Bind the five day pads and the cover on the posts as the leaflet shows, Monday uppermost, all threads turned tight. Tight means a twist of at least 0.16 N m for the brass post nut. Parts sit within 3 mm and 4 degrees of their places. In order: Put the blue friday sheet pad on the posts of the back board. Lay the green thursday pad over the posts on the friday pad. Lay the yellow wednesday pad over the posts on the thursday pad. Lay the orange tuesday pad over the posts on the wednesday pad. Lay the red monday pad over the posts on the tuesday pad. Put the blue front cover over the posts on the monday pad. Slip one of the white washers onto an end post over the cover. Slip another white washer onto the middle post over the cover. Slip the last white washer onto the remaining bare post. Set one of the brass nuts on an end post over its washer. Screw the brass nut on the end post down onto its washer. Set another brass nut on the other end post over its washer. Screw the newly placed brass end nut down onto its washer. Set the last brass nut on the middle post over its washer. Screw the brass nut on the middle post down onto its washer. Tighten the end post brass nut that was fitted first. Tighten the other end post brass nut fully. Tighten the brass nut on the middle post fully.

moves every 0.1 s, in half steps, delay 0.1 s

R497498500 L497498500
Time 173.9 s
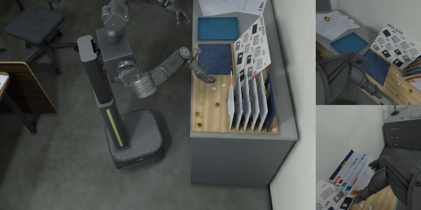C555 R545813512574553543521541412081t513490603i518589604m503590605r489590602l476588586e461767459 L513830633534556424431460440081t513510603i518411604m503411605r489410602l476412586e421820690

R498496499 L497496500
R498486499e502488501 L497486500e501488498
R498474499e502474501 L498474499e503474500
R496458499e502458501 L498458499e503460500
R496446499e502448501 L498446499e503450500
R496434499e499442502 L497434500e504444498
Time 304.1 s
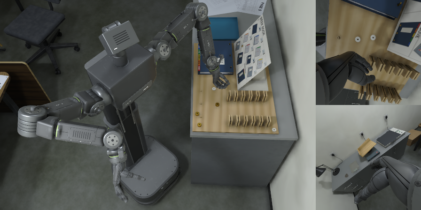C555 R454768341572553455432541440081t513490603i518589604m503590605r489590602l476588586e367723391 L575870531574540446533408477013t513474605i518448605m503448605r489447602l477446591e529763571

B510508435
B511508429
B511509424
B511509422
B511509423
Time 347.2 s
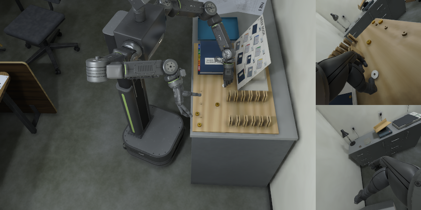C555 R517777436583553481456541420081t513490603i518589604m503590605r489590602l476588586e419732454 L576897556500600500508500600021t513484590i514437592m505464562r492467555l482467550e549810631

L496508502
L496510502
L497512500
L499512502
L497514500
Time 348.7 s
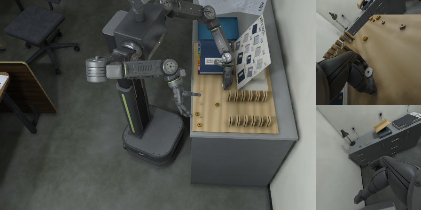C555 R517777436583553481456541420081t513490603i518589604m503590605r489590602l476588586e419732454 L575904556500600500508500600021t513484590i514438591m505464562r492467555l482467550e547815628

hold
L499498502
Li499500501
hold
Lt500499500i499501500
L497500500t501495500i501505500
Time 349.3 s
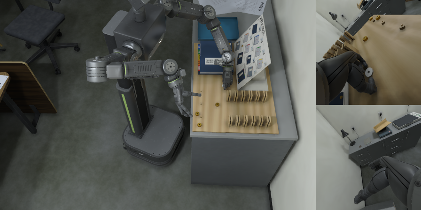C555 R517777436583553481456541420081t513490603i518589604m503590605r489590602l476588586e419732454 L575904557500600500508500600021t513484590i513438592m505464562r492467555l482467550e547815629

hold
Li501505500
Lt500498500i500505500
Lt500498500i500505500
Lt500498500i500505500
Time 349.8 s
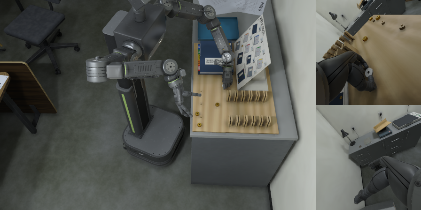C555 R517777436583553481456541420081t513490603i518589604m503590605r489590602l476588586e419732454 L575904556500600500508500600012t514479590i514444592m505464562r492467555l482467550e547815628

Lt500499500i500501500
Lt500499499i500502499r500500499
Lt501497498i501503498m500500497r500500498l500500498
Lr500500497l501500498
Lt501496499i501505499
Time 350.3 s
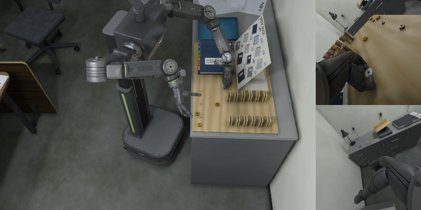C555 R517777436583553481456541420081t513490603i518589604m503590605r489590602l476588586e419732454 L575904556500600500508500600010t514478590i515446591m505464561r492467554l482467549e547815628

Lt500497499m500500497r500500498l501500498
L499500502r500500498
Lm500500497r500500498l500500498
hold
Lm500500498r499499498l500500498
hold
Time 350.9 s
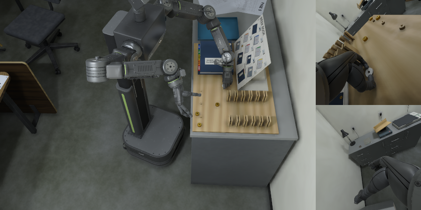C555 R517777436583553481456541420081t513490603i518589604m503590605r489590602l476588586e419732454 L575904556500600500508500600010t515477591i515446592m505464555r492466550l482467545e547815628

hold
L499488502
L498474503
L499452504
L503434512
L518430539
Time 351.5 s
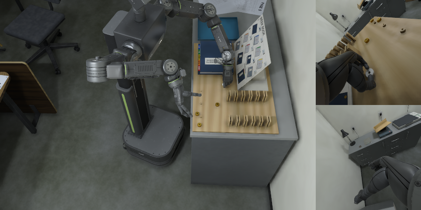C555 R517777436583553481456541420081t513490603i518589604m503590605r489590602l476588586e419732454 L575899557500600500508500600009t515477591i515447592m505464555r491466549l482467544e548812630

L533434571
L548444601
L553450617
L555456621
L551462613
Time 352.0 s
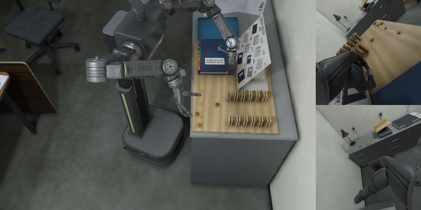C555 R517777436583553481456541420081t513490603i518589604m503590605r489590602l476588586e419732454 L583887574500600500508500600009t515477591i515447592m505464555r491466549l482467544e547804642

L541484585500502500500
L526506555
L512516527
hold
L499504504
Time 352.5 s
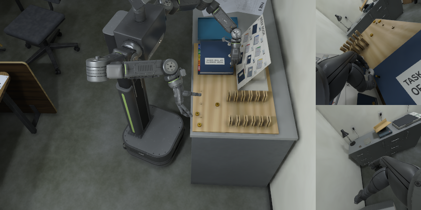C555 R517777436583553481456541420081t513490603i518589604m503590605r489590602l476588586e419732454 L590885588500600500509500600009t515477591i515447592m505464555r491466549l482467544e544803648

hold
hold
hold
L498508499499500507500
L500518500499500517500
L498526499498500522500
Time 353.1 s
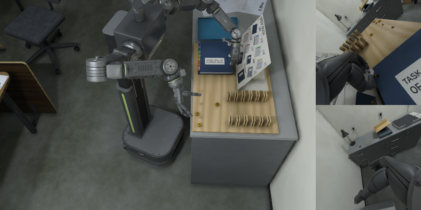C555 R517777436583553481456541420081t513490603i518589604m503590605r489590602l476588586e419732454 L590886588498600500509500600009t515477591i515447592m505464555r491466549l482467544e544803647

L498526499498500522500
L498524499498500516500
L497522500
L496522502
L496520502
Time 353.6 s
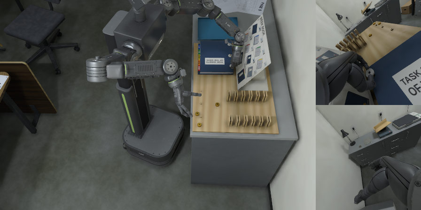C555 R517777436583553481456541420081t513490603i518589604m503590605r489590602l476588586e419732454 L590892588486599499509503600009t515477591i515447592m505464555r491466549l482467544e546809640

L497520500
L500520500
hold
hold
L497500500
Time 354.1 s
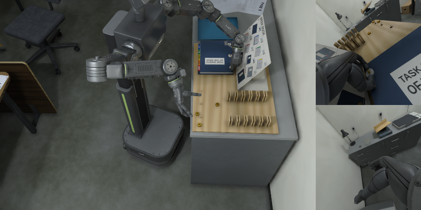C555 R517777436583553481456541420081t513490603i518589604m503590605r489590602l476588586e419732454 L590896588486599499509503600009t515477591i515447592m505464555r491466549l482467544e546812637

Li501505497m500499499r500499499l500499500
hold
hold
Lt500499500i500503499
Lt500501500i500500501m500501501r500501500l500501500
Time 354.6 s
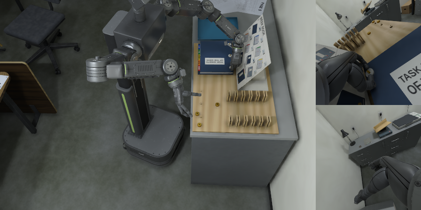C555 R517777436583553481456541420081t513490603i518589604m503590605r489590602l476588586e419732454 L590896588486599499509503600010t515477591i515446592m505463554r492465549l482466544e546812637

Li500499500
Lt500502500i500498500
Lt500503500i500497500
Lt499506500i499492500m500500503r500500503l501500501
Lm500500505l501501502
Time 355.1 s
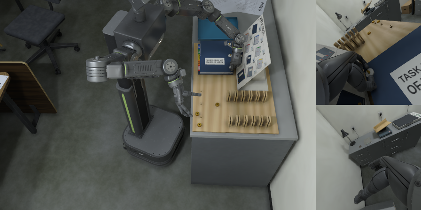C555 R517777436583553481456541420081t513490603i518589604m503590605r489590602l476588586e419732454 L590896588486599499509503600013t515480591i515444592m505464555r492466549l482467544e546812637

Lm500500505r500501503l500500504
Lm500500504r500500502l500500503
Lr500500502
L497490500m500500502r500500502l500500501
L497472500l500500501
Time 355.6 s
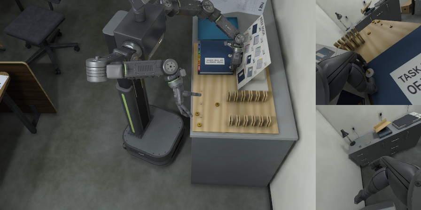C555 R517777436583553481456541420081t513490603i518589604m503590605r489590602l476588586e419732454 L590896588486599499509503600020t514484591i514438592m505464561r492467553l482467548e546812637

L495454491498500499500r500500502l500500501
L489442479494504498500l501500501
L471448455490506497500
L451466429486508495500
L432484412489508494500
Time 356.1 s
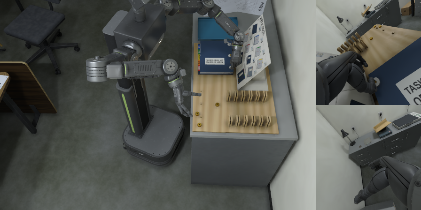C555 R517777436583553481456541420081t513490603i518589604m503590605r489590602l476588586e419732454 L588887583487599496511506599021t514484591i514438592m505464562r492467555l482467550e546807642

L418492404492506494500
L413496400496506495500
L413496400499504494500
L417498395504506495500
L424500393505506494500
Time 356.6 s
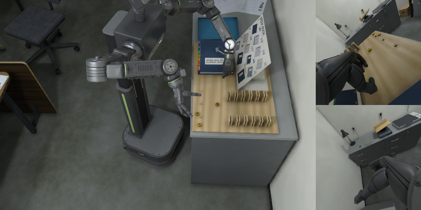C555 R517777436583553481456541420081t513490603i518589604m503590605r489590602l476588586e419732454 L572886563491599493516508598021t514484591i514438592m505464562r492467555l482467550e546806641

L434502386508508493500e536494417
L446506380506510492500e536494401
L460508375506514492500
L474510374506516492500
L487514379503518492500
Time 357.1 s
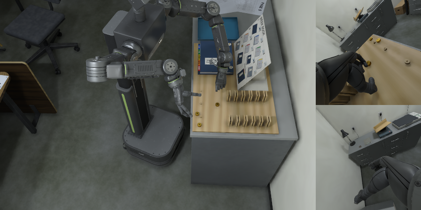C555 R517777436583553481456541421081t513490603i518589604m503590605r489590602l476588586e419732454 L560887538496600499523502597021t514484591i514438592m505464562r492467555l482467550e553805625

L497522389502518491500
L502534416499516494500
L502544448
L500542480
L501528496
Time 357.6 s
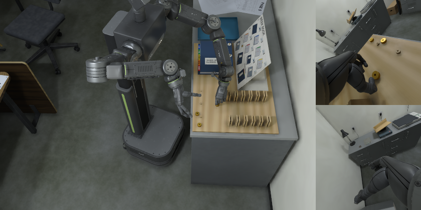C555 R517777436583553481456541421081t513490603i518589604m503590605r489590602l476588586e419732454 L560894519499600501533500594021t514484591i514438592m505464562r492467555l482467550e552812602

hold
hold
hold
hold
L496510502
L496520502
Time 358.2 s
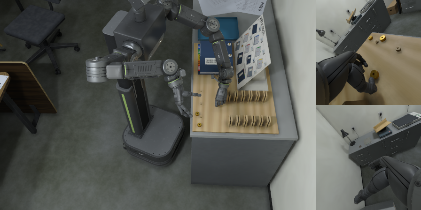C555 R517777436583553481456541420081t513490603i518589604m503590605r489590602l476588586e419732454 L560897519500600500533500594021t514484591i514438592m505464562r492467555l482467550e550815600

L496526502
L499524502
L498524503
L498522503
hold
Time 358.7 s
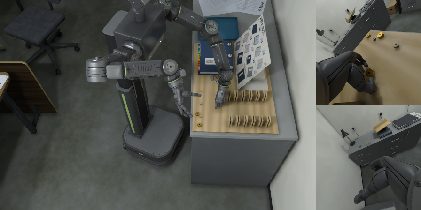C555 R517777436583553481456541420081t513490603i518589604m503590605r489590602l476588586e419732454 L560902519499600500533500594021t514484591i514438592m505464562r492467555l482467550e548818599

hold
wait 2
Lt500497500i500503500
Lt500495500i500505500
Li500505500
Li500505500
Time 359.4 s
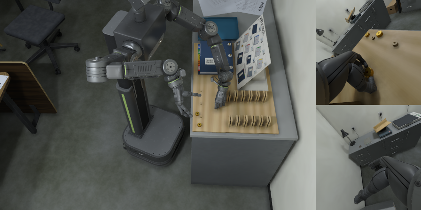C555 R517777436583553481456541420081t513490603i518589604m503590605r489590602l476588586e419732454 L560903519500600500533500594017t514482591i514440592m505464562r492467555l482467550e548819598

Lt501498500i501505500
Li501506500
Lt500501500i500502499
Lt499498499i500503498m500500499r500499499
Lt500494498i501505497m500500497r500500497l500500498
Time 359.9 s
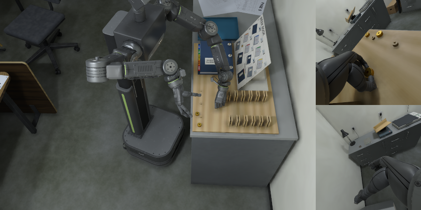C555 R517777436583553481456541420081t513490603i518589604m503590605r489590602l476588586e419732454 L560903519500600500533500594013t514480591i515446592m505464562r492467555l482467550e548819598

hold
Lt501493497i501508497m500500497
Lm500500497r500500498l501500498
Lr500500498
Lm500500497r500500498l501499498
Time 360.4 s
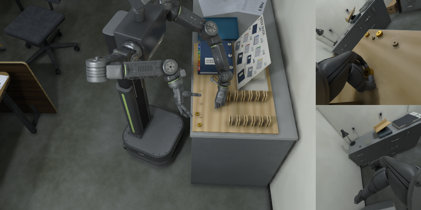C555 R517777436583553481456541420081t513490603i518589604m503590605r489590602l476588586e419732454 L560903519500600500533500594011t514478591i514446592m505464558r492467552l482467547e548819598

hold
Lm500500497r500500498l500500498
hold
L499494502
L499482502m500499499r500499498l500499499
L500464503
L499446504
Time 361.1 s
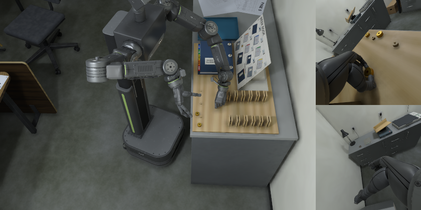C555 R517777436583553481456541420081t513490603i518589604m503590605r489590602l476588586e419732454 L560902519500600500533500594011t515478591i514445592m505463554r492467549l482467544e548819598

L498432519504500498500
L493426545512498497500m500499499r499499499l500499499
L491430577518496496500
L495438605521492496500
L501448622519488495500
